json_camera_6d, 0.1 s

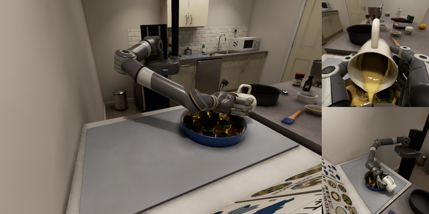R 382 -23 747, 88 -1 48, 45 39 -80, 85, tips 0 -56 176, 30 43 178, 0 52 178, -30 44 178. Base. Camera 435, -4 -90 -43
{"arm": {"position": [0.382, -0.023, 0.747], "rotation": [0.177, -0.920, -0.348, 0.447, 0.391, -0.805], "gripper": 0.085, "thumb": [0.000, -0.056, 0.176], "index": [0.030, 0.043, 0.178], "middle": [0.000, 0.052, 0.178], "ring": [-0.030, 0.044, 0.178]}, "base": [0.000, 0.000, 0.000]}

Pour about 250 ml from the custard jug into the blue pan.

{"arm": {"position": [0.381, -0.024, 0.746], "rotation": [0.167, -0.921, -0.353, 0.447, 0.390, -0.805], "gripper": 0.071, "thumb": [0.000, -0.025, 0.171], "index": [0.030, 0.028, 0.175], "middle": [0.000, 0.032, 0.176], "ring": [-0.030, 0.028, 0.176]}, "base": [0.000, 0.000, 0.000]}
